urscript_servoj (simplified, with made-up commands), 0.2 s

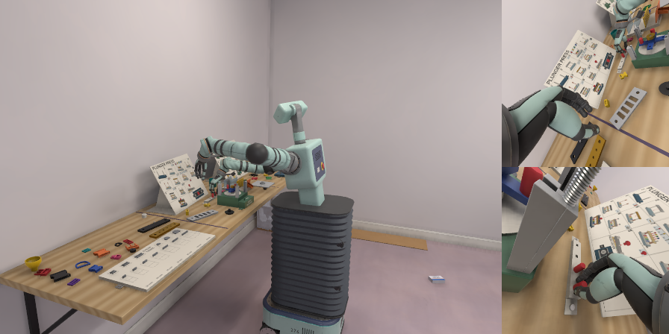R joints 64 23 -34 69 83 -79 -1, 618 -32 32, 0 0 -100, 50 87 0, 6, tips 13 31 104, 20 48 105, 6 51 105. L joints 119 113 -103 113 128 -61 8, 465 388 251, 0 0 -100, -88 48 -1, 23, tips 12 -22 105, 20 -57 105, 6 -57 105. Torso joints 190. Base. Camera -419 1827 687, 38 -90 -22, -92 -39 1
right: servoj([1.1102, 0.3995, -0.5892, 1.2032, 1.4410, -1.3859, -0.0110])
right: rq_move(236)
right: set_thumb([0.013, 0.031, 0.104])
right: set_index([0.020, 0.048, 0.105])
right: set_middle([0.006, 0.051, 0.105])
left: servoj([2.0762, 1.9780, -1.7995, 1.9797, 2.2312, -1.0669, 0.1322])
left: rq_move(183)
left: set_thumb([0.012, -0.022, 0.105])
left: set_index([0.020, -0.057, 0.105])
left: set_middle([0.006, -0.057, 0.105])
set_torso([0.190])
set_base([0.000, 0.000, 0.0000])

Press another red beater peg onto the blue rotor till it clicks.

right: rq_move(255)
right: set_thumb([0.014, 0.042, 0.100])
right: set_index([0.019, 0.042, 0.103])
right: set_middle([0.005, 0.045, 0.103])
left: set_thumb([0.012, -0.021, 0.105])
set_base([0.000, 0.000, -0.0003])
